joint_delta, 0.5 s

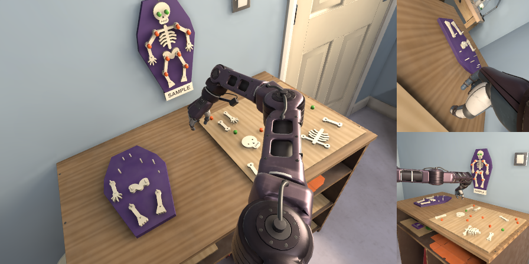R joints 98 107 -103 58 129 -73 -100, 246 -645 76, 15 -18 -97, 79 62 1, 24, tips 13 14 105, 13 65 105, 6 37 62, -9 34 55, -18 33 50. Torso joints 607. Base. Camera 107 -38 640, 17 -70 -69, -99 -11 -13

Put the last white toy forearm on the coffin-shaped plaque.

R499501502503498501502500t500499499i500501500m500500500r500500500l500500499 B420412501
